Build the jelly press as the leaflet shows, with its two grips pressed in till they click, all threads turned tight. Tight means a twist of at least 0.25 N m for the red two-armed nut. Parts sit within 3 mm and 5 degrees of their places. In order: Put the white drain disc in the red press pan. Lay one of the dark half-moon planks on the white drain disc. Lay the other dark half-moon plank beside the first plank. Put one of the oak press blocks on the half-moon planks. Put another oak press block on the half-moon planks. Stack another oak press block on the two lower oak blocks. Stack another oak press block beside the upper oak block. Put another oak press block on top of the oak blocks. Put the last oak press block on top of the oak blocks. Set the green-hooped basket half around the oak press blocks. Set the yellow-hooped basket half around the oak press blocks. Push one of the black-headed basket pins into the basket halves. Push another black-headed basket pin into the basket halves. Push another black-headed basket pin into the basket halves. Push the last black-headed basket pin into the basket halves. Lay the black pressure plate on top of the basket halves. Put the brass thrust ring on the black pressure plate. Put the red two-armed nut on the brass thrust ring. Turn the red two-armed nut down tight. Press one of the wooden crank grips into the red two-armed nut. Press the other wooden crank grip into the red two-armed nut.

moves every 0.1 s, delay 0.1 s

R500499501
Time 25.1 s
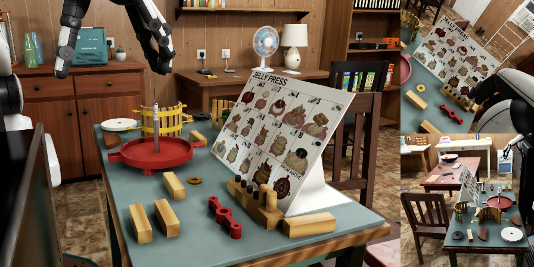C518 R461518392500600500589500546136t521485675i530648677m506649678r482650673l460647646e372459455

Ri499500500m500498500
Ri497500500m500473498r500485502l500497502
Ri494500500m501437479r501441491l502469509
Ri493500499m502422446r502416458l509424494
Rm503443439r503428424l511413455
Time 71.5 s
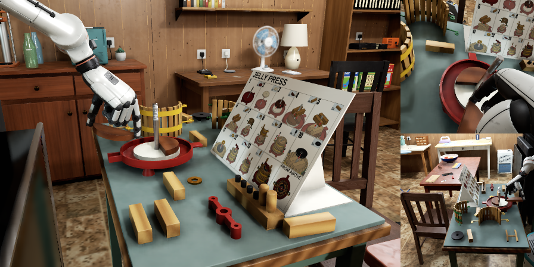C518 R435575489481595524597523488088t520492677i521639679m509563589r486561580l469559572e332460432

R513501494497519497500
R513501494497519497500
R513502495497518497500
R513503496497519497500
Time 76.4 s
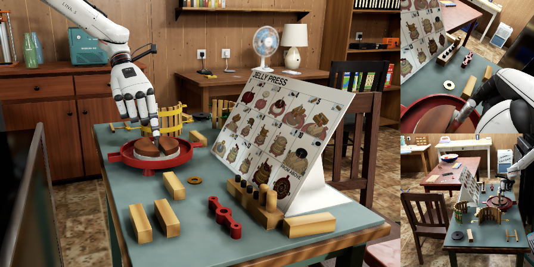C518 R462571484518598506537499407082t522494677i522633680m508562605r486557594l469555585e364458452

R516465521t500501500
R523471530t500503501i500501500
R528480536500499501500t501500500
R531493539
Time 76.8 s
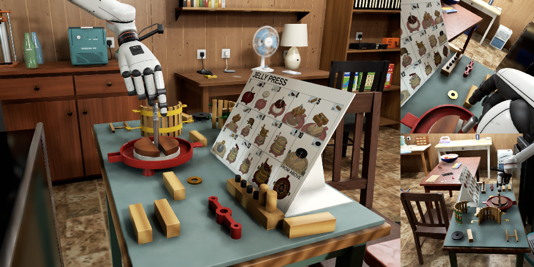C518 R468557493518598506537499407083t521495677i521638678m508562605r486557594l470555584e366459455

R531505539t500499500
R529517537i500500499
R527525534501499499500
R524532530
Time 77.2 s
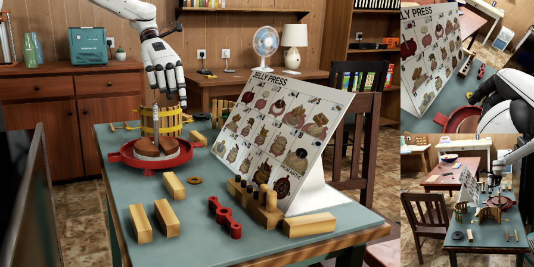C518 R481558510516599505538499407083t522495677i521637679m508562605r486557594l470555584e380466468

R522536528501499499500
R519537524
R517536521501499499500
R513531517
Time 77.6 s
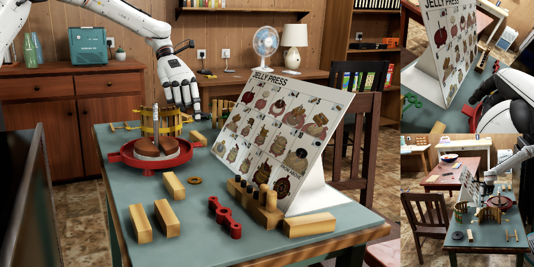C518 R491573522516599505538498408083t521495677i521637678m508562605r486557594l470555584e392477480

R510525513
R507518509
R505511505
R502505502
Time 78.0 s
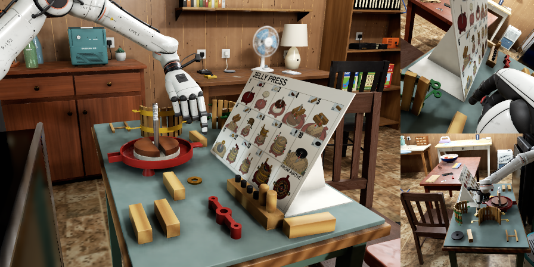C518 R496585528516599505539499408083t521495677i521637678m508562605r486557594l470555584e398485487

hold
hold
hold
R500507498
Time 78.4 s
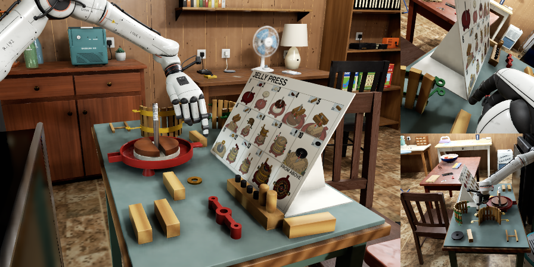C518 R496586529517598506539499408083t521495677i521637678m508562605r486557594l470555584e398486487

R500515498501499500500
R500518498
R499513499
R499507499
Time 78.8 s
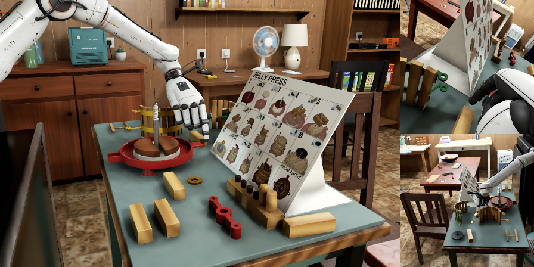C518 R496592529516598507540500408083t521495677i521637678m508562605r486557594l470555584e399487488

R499502499
hold
hold
Rt500501500i500496501
Rt500503500i500493501
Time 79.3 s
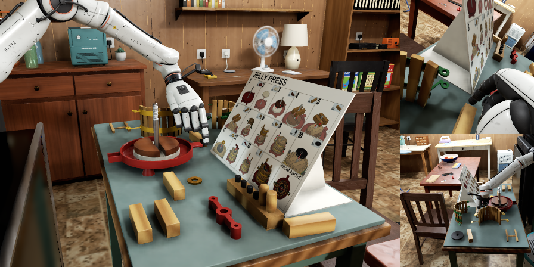C518 R496594529516598507540500408083t521495677i521637678m508562605r486557594l470555584e400487488

Ri500494500
Rt500503500
Rt500503500i500497500
Rt500503500i500495500
Rt500503500i500495500
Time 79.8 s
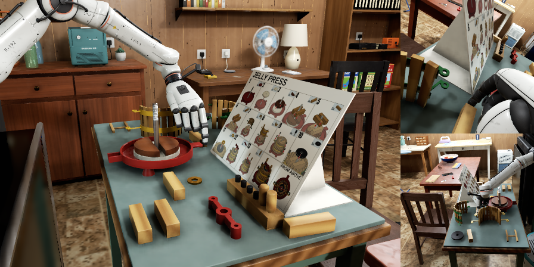C518 R496594529516598507540500408075t522500677i521630678m508562605r486557594l470555584e400487488

Rt500503500i500496500
Ri500495500
Rt500499500i500499500
Rt500504500i500494500m500500499r500500499l500500499
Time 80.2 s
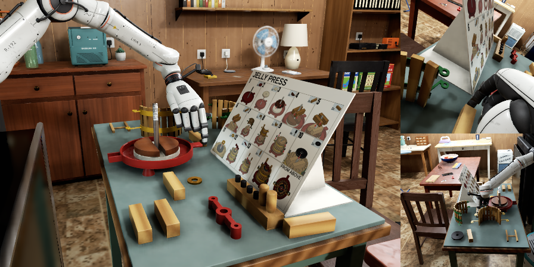C518 R496594529516598507540500408070t522502677i521625678m508562605r486557594l470555584e400487488

Rt500511501i501489501m501500495r500500496l500500496
Rt500516500i501485500l501501496
Rt500515501m500500495r500500496l501501496
Rt501516501i501485500m500500496r500500496l501501496
Rm500500496r500500496
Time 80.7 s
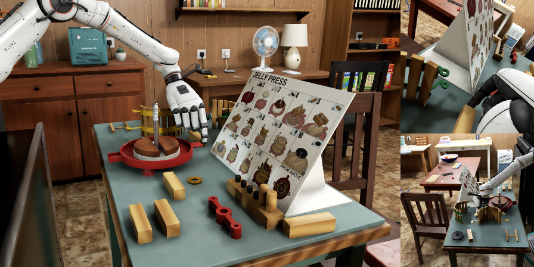C518 R496594529516598507540500408068t521503677i522623678m509562600r486557590l470556580e400487488

Rm500500496r500501496l500501497
R499498499m500500496r500501496l500501497
R499492499m500500496r500501496l500501497
R498484498500501500500m500500496r499501496l500501497
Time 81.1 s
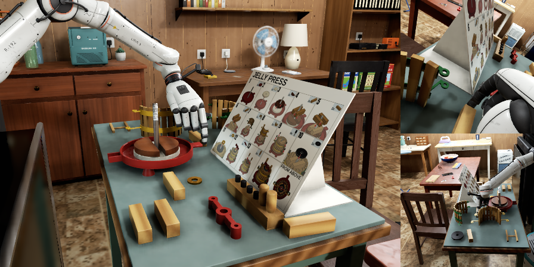C518 R496594529516598507540500408068t522504677i522623678m509562595r486557585l470558576e400487488

R493475494500504500500
R487469490500507500500m500501497r499502498l500501498
R481464486500511500500
R477461483500513501500
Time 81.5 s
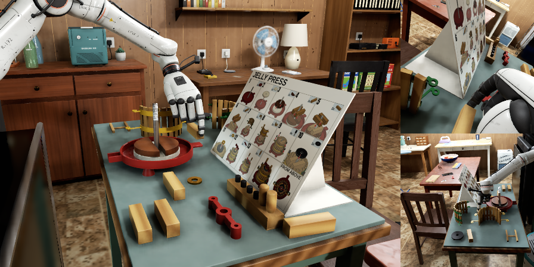C518 R493584527517598506535500406068t522504677i522623678m509562591r486558581l469559573e397483486

R475459481500514501500m500501499r500502499
R474458479499515501500
R474458479499516501500
R474460480499517501500
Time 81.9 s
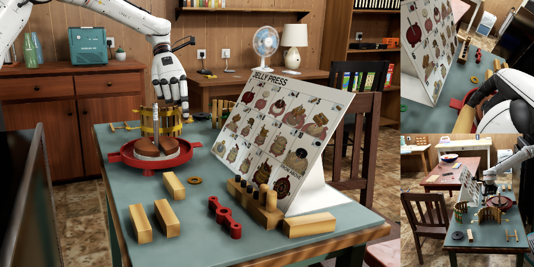C518 R483567519518598503515500401068t522504677i522623678m509564589r486561580l469559572e390475480

R476464480499518501500
R477468480499519501500
R479473481499519501500
R480476482499519501500
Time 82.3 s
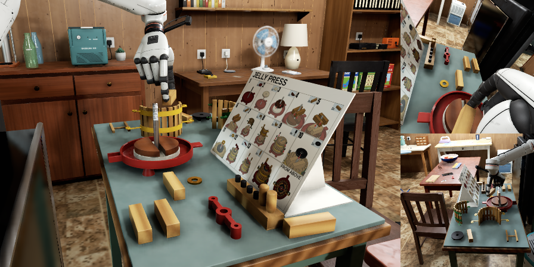C518 R472551510518598499489501401069t522504677i522623678m509564589r486561580l469559572e385471475

R482482483500518501500
R484487484500518501500
R487493484499519501500
R490499486499519501500
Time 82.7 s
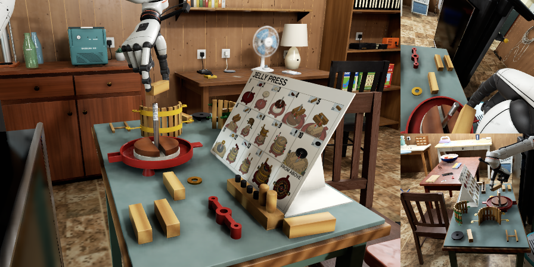C518 R465543503517598494463501407069t522504677i522623678m509564589r486561580l469559572e384469471

R492504487499519501500
R493507488499518501500
R495512489500518501500
R497516490500519501500
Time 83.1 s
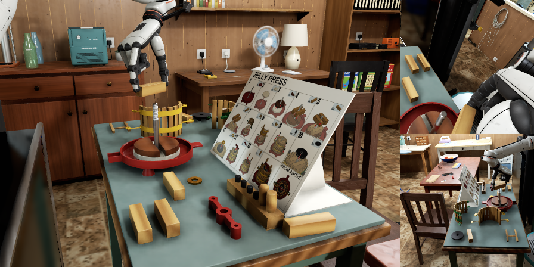C518 R461544498514598489439500421069t522504677i522623678m509564589r486561580l469559572e387470470

R500523492500518501500
R502529493500518500500
R504534494500518500500
R504534495501517500500
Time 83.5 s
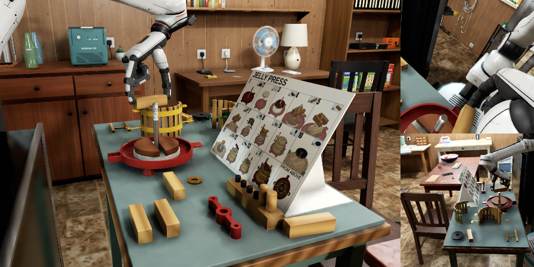C518 R461554494510598485419500442069t522504677i522623678m509564589r486561580l469559572e394473471

R504534495501514500500
R503531496501510500500
R501525498501506500500
R499517498
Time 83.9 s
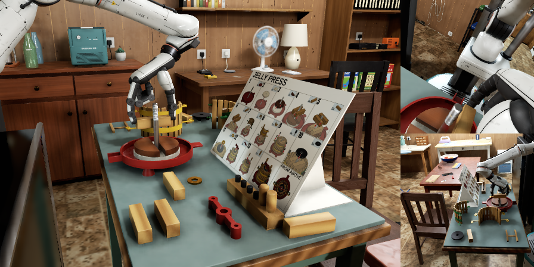C518 R462569493506598483408499461069t522504677i522623678m509564589r486561580l469559572e401478471

R499507499
R500501499
R500499499
hold
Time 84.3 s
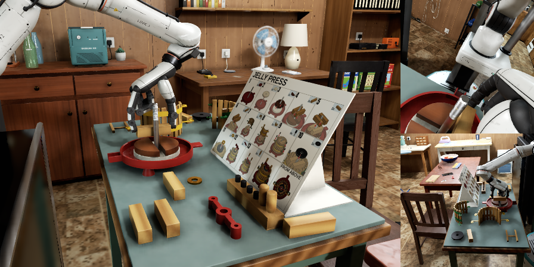C518 R462574492506598483407499462069t522504677i522623678m509564589r486561580l469559572e402479471

R500500499
R500505497
R501509495
R501510496
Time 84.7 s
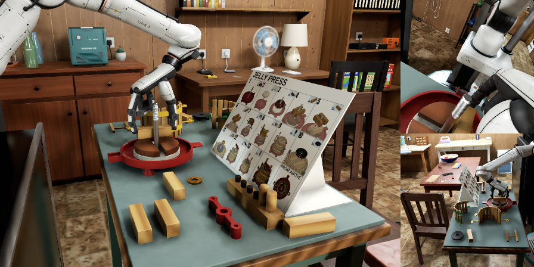C518 R463576492506598483407499462069t522504677i522623678m509564589r486561580l469559572e403479471

R500508498
Rt502515500i500485499
hold
hold
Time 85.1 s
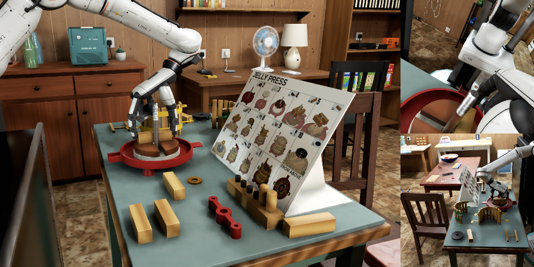C518 R463579491506598484407500462069t522503677i521623678m509564589r486561580l469559572e403480471

hold
Rt500512501i500489501
Rt500504500i500496500
R500498499t500499500i500501500
R500497499t500498500
R499490499t500498500i500502500
